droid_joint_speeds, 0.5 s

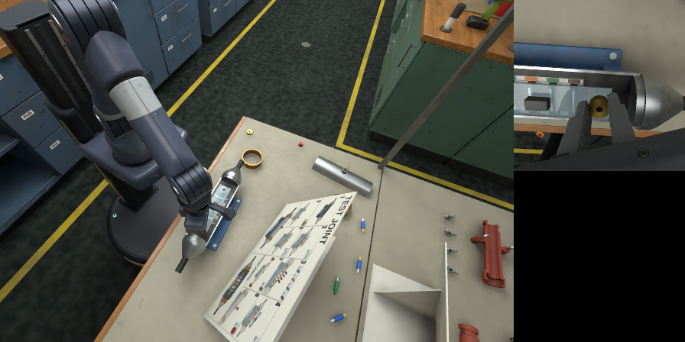R joints 17 30 95 0 56 135, 457 -121 104, 0 0 -100, 47 -88 0, 21. Torso joints 455. Base. Camera 680 -304 785, -23 51 -83, 86 51 8

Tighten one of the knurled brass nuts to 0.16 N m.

[0.00, 0.00, 0.00, 0.00, 0.00, 0.00, 0.89, 0.000, 0.000, 0.000, 0.000]
